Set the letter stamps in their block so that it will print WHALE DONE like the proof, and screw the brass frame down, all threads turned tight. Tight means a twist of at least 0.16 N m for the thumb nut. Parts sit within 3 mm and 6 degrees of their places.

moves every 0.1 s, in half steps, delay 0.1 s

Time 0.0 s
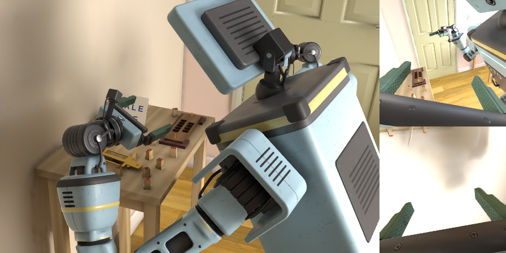C528 R552644643402506483517500401110e635707627 L485641524558509581576531443110e472700440

hold
R500494500 L500494500
R502478499e507478500 L502478499e499474491
R502462499501500502500e510460498 L502462499501500502500e501452484
R502454499e509452499 L502454499e503444483
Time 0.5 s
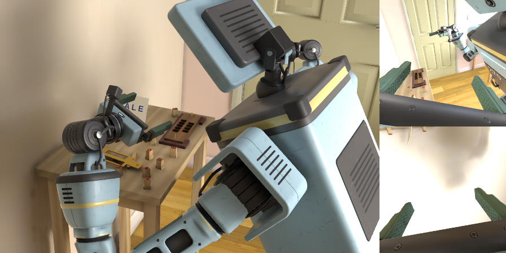C528 R552641643402506483517500401110e635705627 L485638524558509581576532443110e471698440

R500460500e506456498 L500460500e504452488
R498472501499500498500e508464497 L498472501499500498500e506462491
Re507482495 L497490502e506482491
R498502501
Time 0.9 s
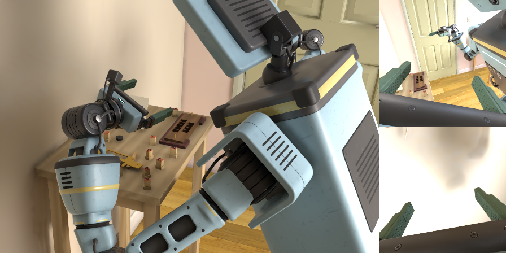C528 R552633643402506483517500401110e637696627 L485630524558509581576532443110e472687437

L500500500
hold
hold
hold
B501497501
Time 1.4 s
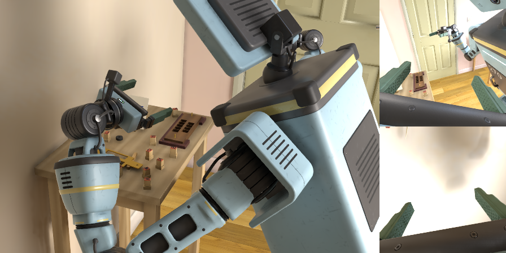C528 R552634643402506483517500401110e638695626 L485631524558509581576532443110e472687436

L500500500 B502494502
B503491502
B504489503
B506486504
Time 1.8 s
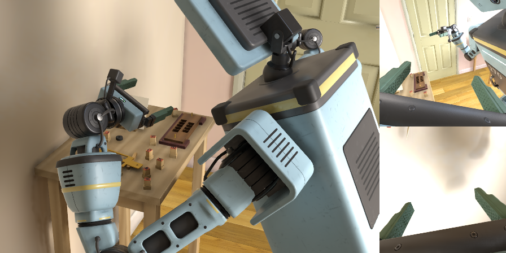C528 R552634646402506483517500402110e638695629 L485631526557509581576532443110e473687438

B507484504
B507481505
B508478506
B509476507
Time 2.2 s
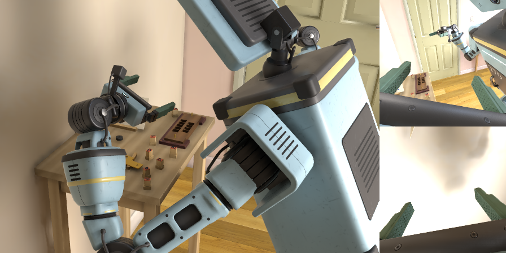C528 R551633653402506481519500402110e637695637 L486631532556509582577532444110e475687444

B510474507
B511472507
B512470508
B512468509
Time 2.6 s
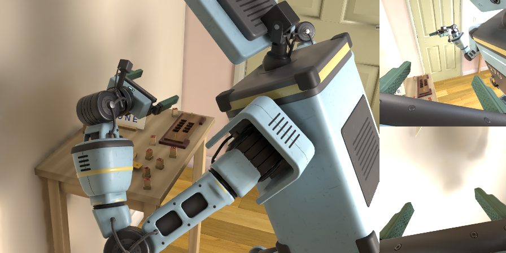C528 R550633665402506479521500402110e636695650 L488631543554509583578532446110e478687454

B513466509
B513465509
B514464510
B515462511
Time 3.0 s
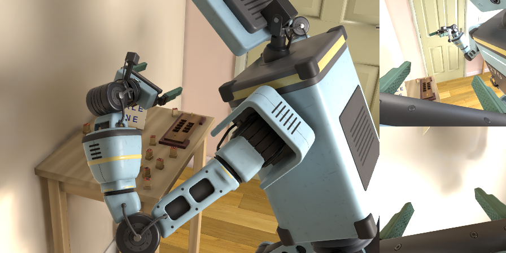C528 R548633680403506476524500403110e635695666 L490631556552509585579532448110e483687466

B515462511
B515461510
B515461510
B515461511
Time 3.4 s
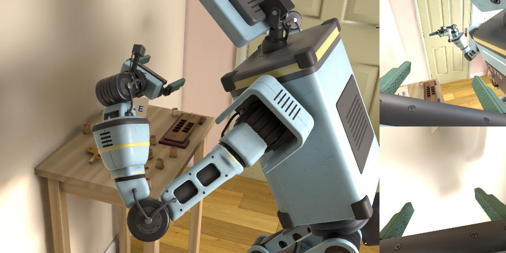C528 R545633696404506473527500404110e633695686 L491631571549509587581532451110e487687481

B515460511
B515460511
B515461511
B515462510
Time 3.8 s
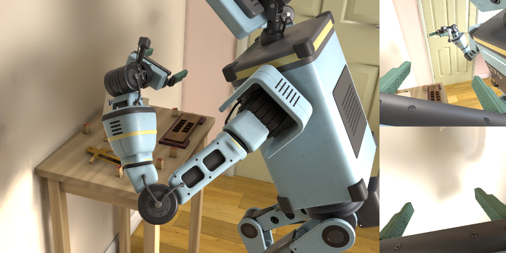C528 R542633713405506470530500405110e630695705 L492631586546509588583532453110e491687496

B515463510
B515463510
B514464510
B513466509
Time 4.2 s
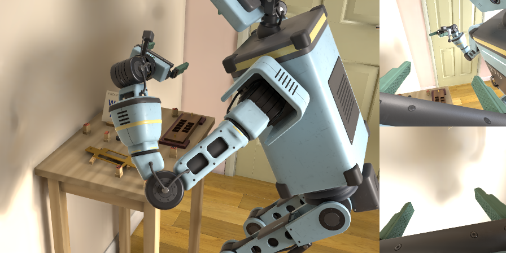C528 R538633729406506467533500406110e626695724 L492631600544509590584532456110e494687510

B512468509
B512469508
B511471508
B510473507
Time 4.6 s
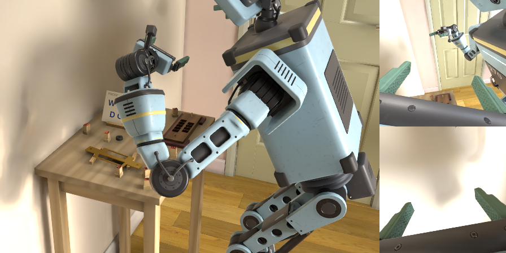C528 R535633743407506465535500407110e623695740 L492631612541509591585532458110e496687523

B509475507
B509477506
B508480505
B507483505
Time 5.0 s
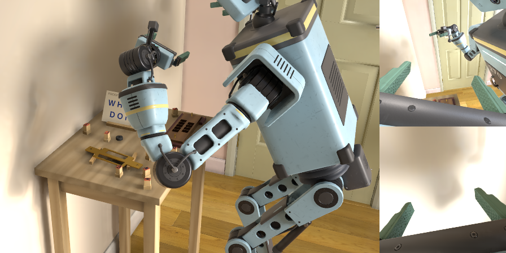C528 R532634753407506463537500407110e620695753 L492631622540509591586532460110e498687533

B506486504
B504488503
B503490503
B502493502
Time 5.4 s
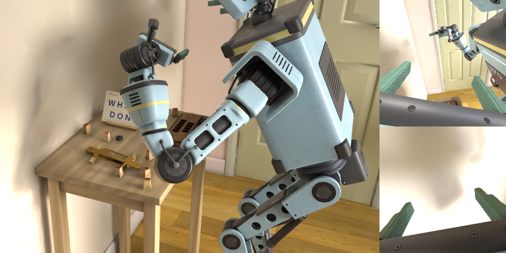C528 R531634759408506462538500408110e618695760 L492631627539509592586532461110e499687539

B502496501
hold
hold
hold
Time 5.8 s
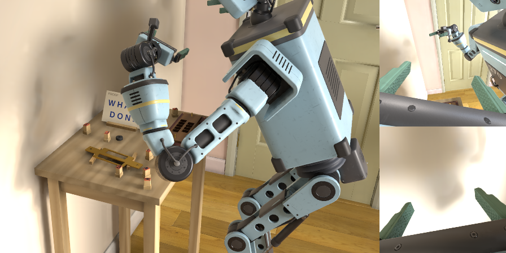C528 R530634760408506461539500408110e618695763 L492631628538509592587532461110e499687541

hold
hold
hold
R496508489500500500460 L492514501495504509460
R488520475497500499460 L481532501488508518460
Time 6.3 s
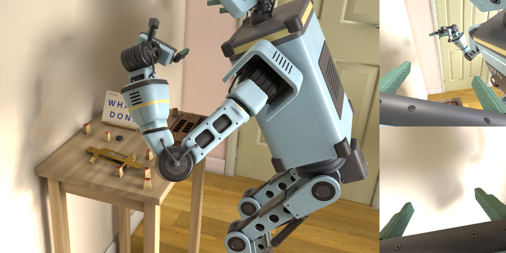C528 R530634760408506461539500408110e618695762 L492631628538509592586532461110e499687540

R477538453491498495460 L465562503477514533460
R468554431485494489460 L449588503467520548460
R462566416476492482462 L436606502460526557461
R462570410467488477500 L430614502456526563500
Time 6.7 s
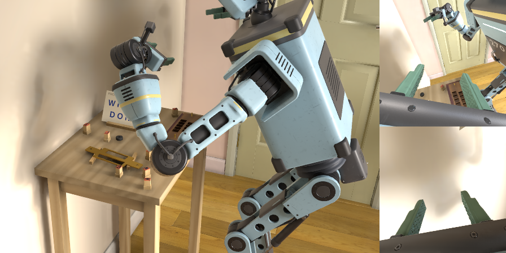C528 R526641750409508459540493409057e619699758 L485643629543532584573543446058e494683543

R461572408457484468500 L427614501457526565500e468452513
R462574405451482457500 L425614500455528565500e473440498
R464574405448478445500 L419612498455528565500e477440496
R466574404449474436500 L417612497455528565500e480458508
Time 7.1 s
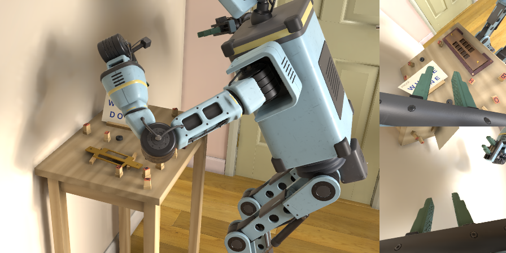C528 R517657730417514446543456421033e620700757 L469668629533574558536547419034e487673547

R469572411457476429500 L419606498459526564500
R474566420466478425500e425468549 L422598499460524561500
R478562429476482423500e406474540 L428586498463522558500
R479558437489484423500e392474532 L435576500467522552500
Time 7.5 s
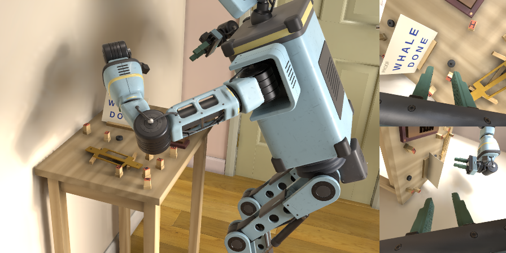C528 R510672711440530426522417449033e609693767 L452691628502596526499526404034e484668550

R481556443502490424500e385476520 L448562504476518542500
R483554447515496425500e375482505 L463542504484512530500
R484552450525502428500 L477528501488508520500
R483552453539512431500 L489514500
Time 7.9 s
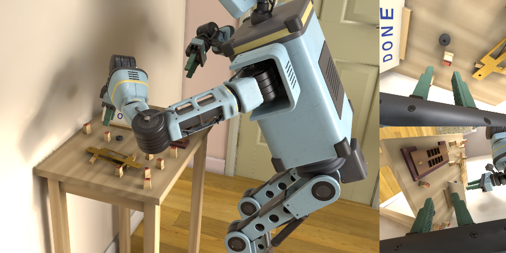C528 R506684697470555422477417450033e585689771 L441705628474596508481503402034e483670554

R482554455554522435500 L496504501
R483552462565534448500
R482548466572542460500
R481540473573546477500
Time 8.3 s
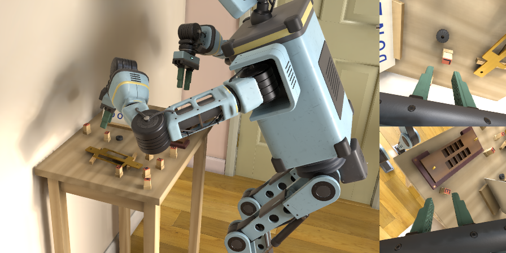C528 R503696688494587452436459434033e554683763 L439706628470595506479500402034e483670554

R480534478572548491500e394450424
R482526481569548505500e406422436
R483520485562546514500e415404439
R487516490545534516500e439420449
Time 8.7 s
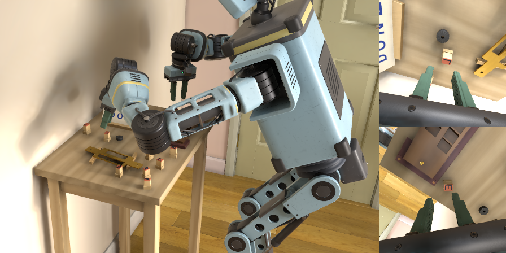C528 R498704682495600505413498451033e531672747 L439706628470595506479500402034e483670554

R491510495529522512500e464448463
R497504499513512506500e484474481
hold
hold
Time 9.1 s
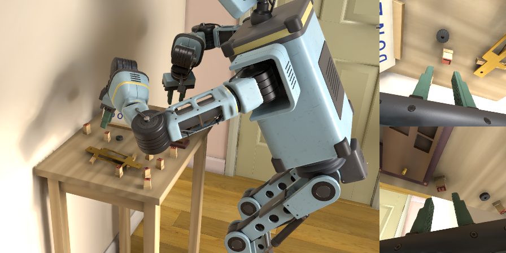C528 R496706681489595531405500468033e522659739 L439706628470595507479500402034e483670554

hold
R500508496
R501516493e497494497
R500528494e495484498
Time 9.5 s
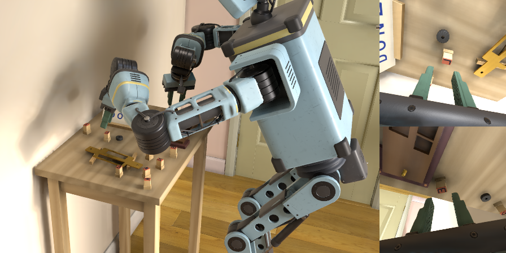C528 R496707681490595530405500468033e522659738 L439706628470595507479500402034e483670554

R499534496e496482500
R502530499e497488499
R500520500500500500488e497490499
R500510500
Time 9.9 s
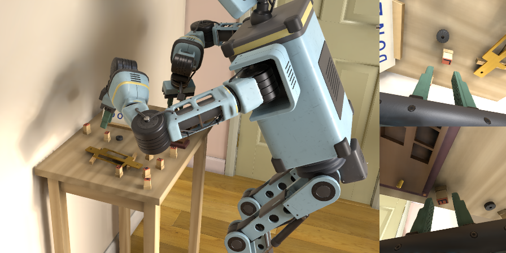C528 R497714680490595530405500468032e521656738 L439706628470595507479500402034e483670554

hold
hold
R500500500500500500491
hold
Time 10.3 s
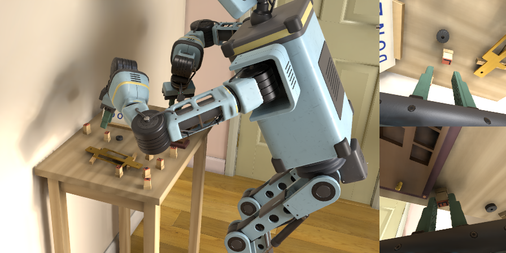C528 R496714680490595530405500468018e520655738 L439706628470595507479500402034e483670554

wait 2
R500498500500500500494
R500486500e497478499
R500468500500498500500e495452504
R499446498498496501500e495436504
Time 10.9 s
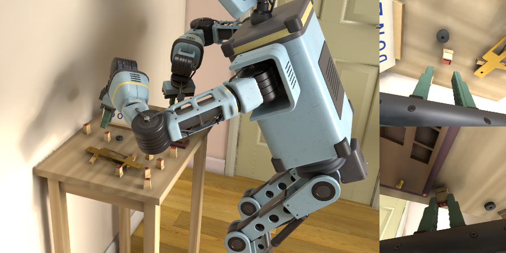C528 R496712680490595530405500468018e520654738 L439706628470595507479500402034e483670554

R500434496497490499500e499428507
R500444489494466496500e504444511
R501466480491440493500e510472520
R501484470488422492500e510492520
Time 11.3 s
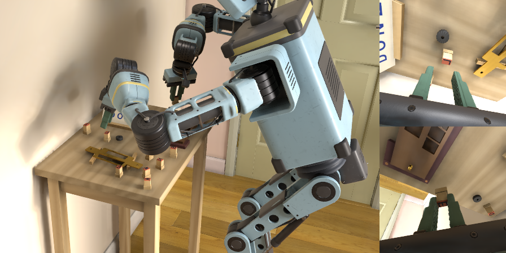C528 R497701678486596525413500451018e520640739 L439706628471595507479500402034e483670554

R501496459489410494500e507500512
R500502446490404497500e502510506
R501500437493402499500e497520497
R503500432496402501500e492518486
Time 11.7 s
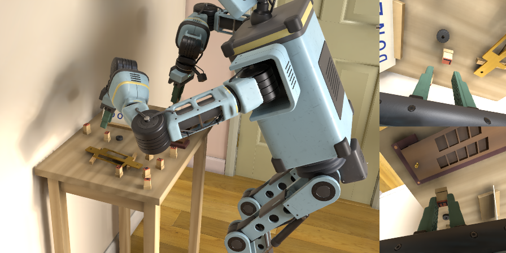C528 R497699668479598505463497407018e521640741 L439706628470595507479500402034e483670554

R504500429497402503500e490508480
R503500428498402505500e489504477
R501502433498404505500e489506478
R502500439497402508500e493504481
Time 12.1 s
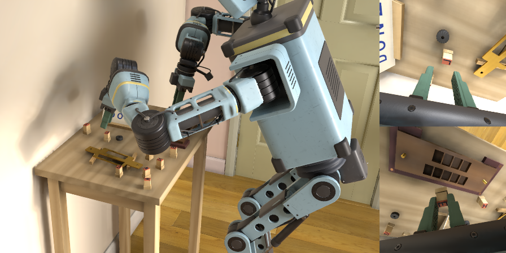C528 R498699653479597488534495406018e519642737 L439706628471595507479500402034e483670554

R503500447497404510500
R503502458497408510500
R503506471497420508500
R500518485496446506500
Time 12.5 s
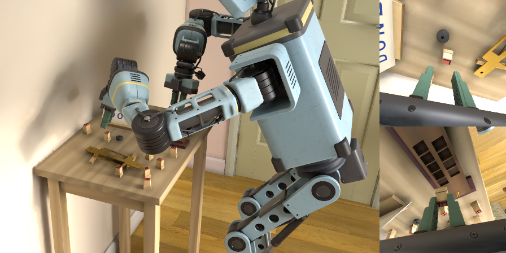C528 R498700643487595473586498450018e517644733 L439706628470595507479500402034e483670554

R501532493498470505500
R501534497499486503500
R499524498
R500514500
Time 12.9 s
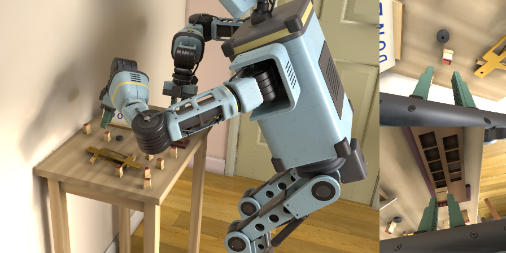C528 R498705641490595469595500469018e518648733 L439706628471595507479500402034e483670554

hold
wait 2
R498502501
R499506503
R501508502500502500500
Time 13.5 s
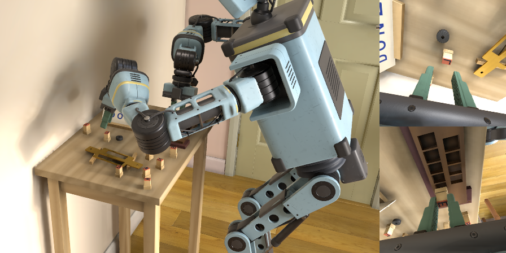C528 R498707641490595469595500469018e518650733 L439706628470595507479500402034e483670554

R501508502
R500510500
R500510500
R500510500
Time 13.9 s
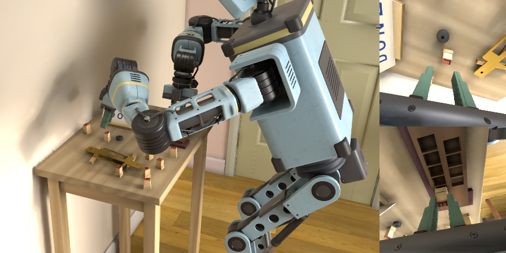C528 R498709641490595469595500468018e518651734 L439706628470595507479500402034e483670554

R501510502
R501510502
R498510501
R498510501
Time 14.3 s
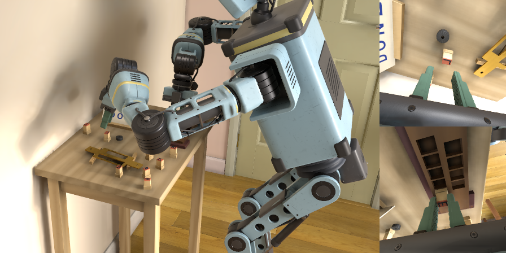C528 R498711641490595469595500468018e518652734 L439706628470595507479500402034e483670554

R500508500
R500506500
hold
hold
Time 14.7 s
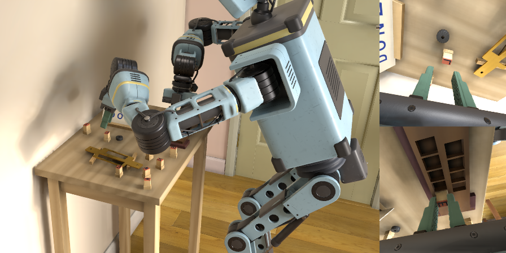C528 R498712642490595469595500468018e518653734 L439706628470595507479500402034e483670554

R500502500502500499510 L501508497
R500498500502500499504 L504518494
R499484498500500500500 L504532494
R498470501 L502540495500502500500
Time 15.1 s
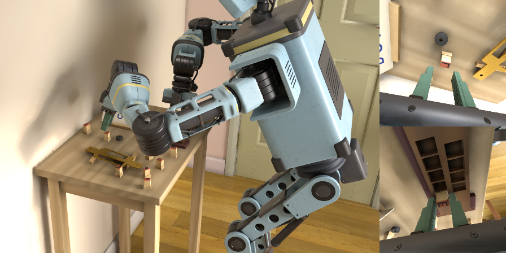C528 R498712642490595470595500468022e518653733 L440709627471595506479500402034e483671554

R494466513501496504500 L501536497
R486470529506488509500 L500524500500500500488
R471482557510476515500e513466533 L500510500
R455494582517466521512 L500504500500500500482
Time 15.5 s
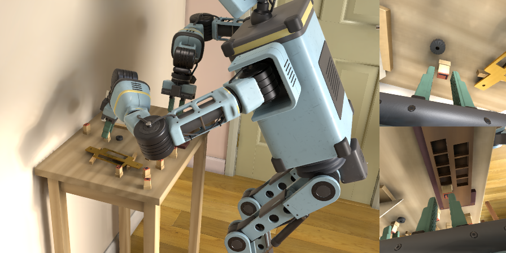C528 R496705646487595471596505474022e519648736 L440716627471595507478500402023e485673553

R442498598524456523500
R435500606530448522500 L500498500
R427500604535444516500 L500488500
R420500603537442511500 L500470500
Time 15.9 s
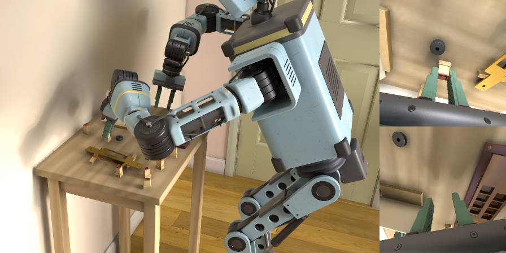C528 R483705667479596484597523511034e524642746 L440715626471595507478500402018e485673552

R417500595538442502500 L503448501
R414500592537444496500 L505430502500496500500
R413500584535448490500 L525436507502482499500
R420500570531454486500 L546456514505466496500
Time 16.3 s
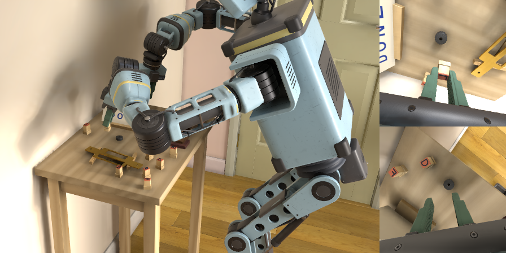C528 R464705688481598501583515554034e524638746 L441703627470595506481500402018e483669553

R438502550523466487500 L576478523507446495500
R460506529514480492500 L599494532506432493500
R484506513506490498500 L602502535504432494500
L597502532502436495500e485494553
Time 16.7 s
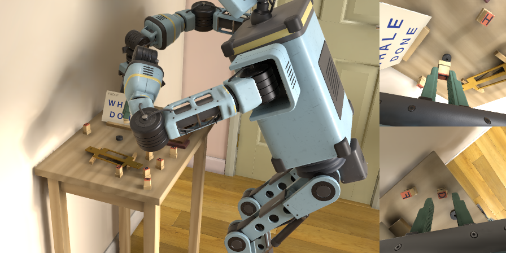C528 R453706698488599512569500572034e520638738 L459699632472596498523505403018e481671560

L592502532502436495500e475454545
R499500498 L594500529500436496500e471438552
L595502529498436494500e477442565
L596502531494432496500e482450574
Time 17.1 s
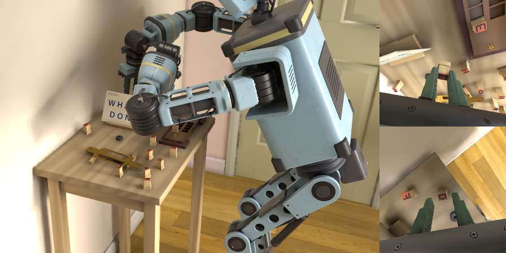C528 R453706698488598512569500573034e519638738 L479699639478597487565504424018e477665571

L596500531493430499500e490456582
L581506526493440499500e496466571
L561516519493454499500e500476554
L534520510496472500500e501486530
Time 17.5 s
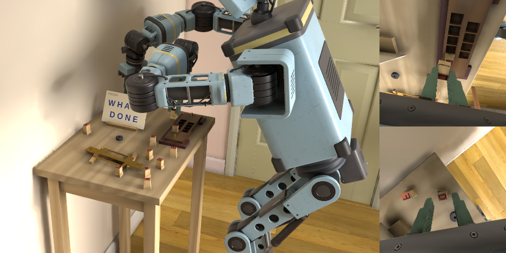C528 R453706698487598512569500573034e519638738 L497700645488596473592501460018e474655588

L515522505e500492511
L503516501e498494501
hold
hold
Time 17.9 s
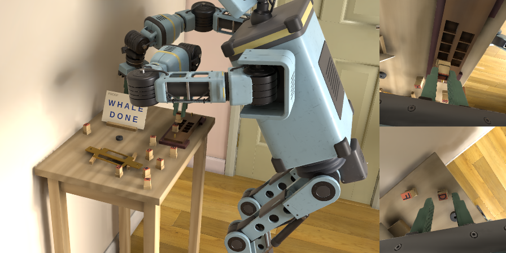C528 R453706698487598512569500573034e519638738 L501704646490595471595500468018e475653592

hold
hold
R500500500 L498504501499500498500
L494506502e500490500
L494508502e498482501
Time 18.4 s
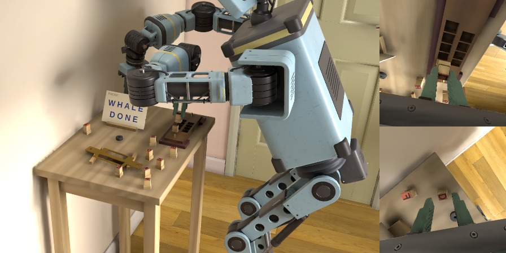C528 R453706698487598512569500573034e519638738 L500704646490595471595500468018e474653592

L498510501e498484501
L500512500e498486501
L500508500e501488502
L500510500e501490502
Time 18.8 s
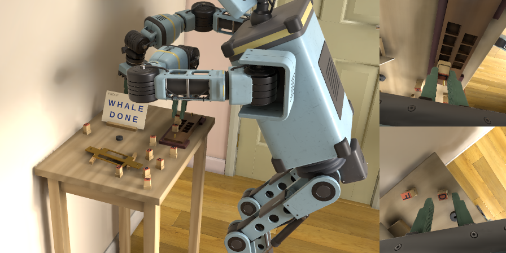C528 R452706698487598512569500573034e519638738 L500706646491595471595499468018e474650592

L500510500e499484503
L500510500e499486503
L500510500e500486504
L498510501e500484504
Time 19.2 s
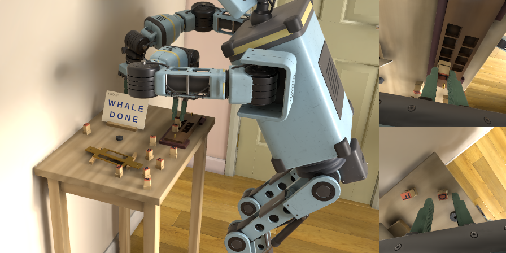C528 R453706698487598512569500573034e519639738 L500708646491595470595499468018e474647592

Re501494497 L500510500e500486504
L501510502e501494504
L500510500
L500512500
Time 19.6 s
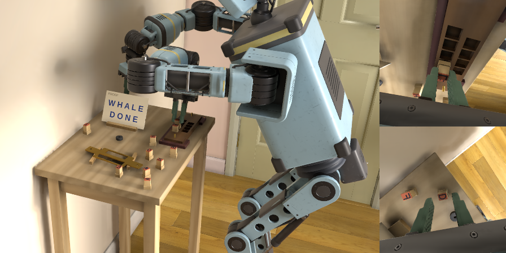C528 R452705698487598512569500573034e519637737 L500710646491595471595499468018e474644593

L498510501
L498510501
L498510501
L500508500
